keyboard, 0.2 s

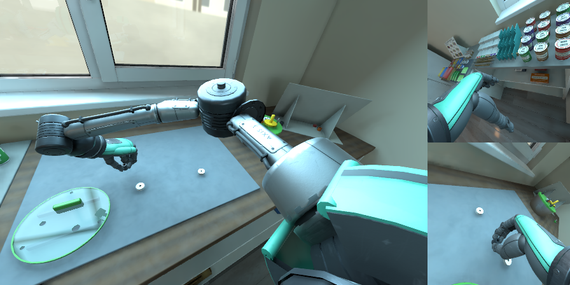R -237 400 354, 3 100 4, 47 -5 88, 5, tips 15 36 124, 24 56 125, 6 55 125, -10 42 57, -22 42 51. L -520 249 -153, 0 100 0, 95 0 -31, 96, tips 15 12 123, 21 -106 124, 4 -106 125, -13 -107 122, -28 -104 102. Base. Head -42 29. Camera 461, 8 60 79, 99 -14 0

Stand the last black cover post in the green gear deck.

R> d9 r11 w4 x5
